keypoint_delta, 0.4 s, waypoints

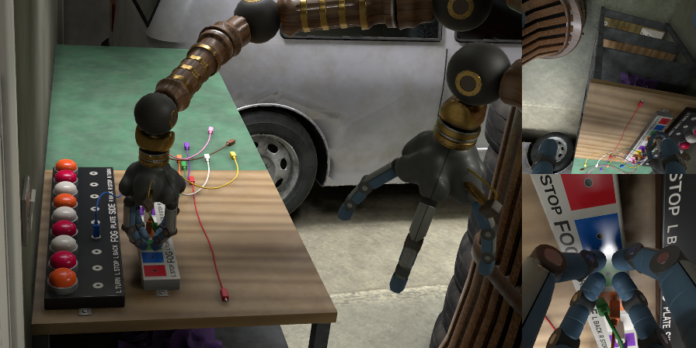R -150 831 1449, -1 100 6, -73 -4 68, 16, tips 0 -18 179, 18 0 179, 0 18 179, -18 0 179. L 287 563 1050, -9 98 19, -35 15 -93, 195, tips 0 110 179, 110 0 179, 0 -110 179, -110 0 179. Base. Camera 885, 4 42 91, 100 -10 0

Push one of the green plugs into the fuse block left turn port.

R501497498512500488487499512t500489500i511500500m500511500r490500500 L500500500 B500500500
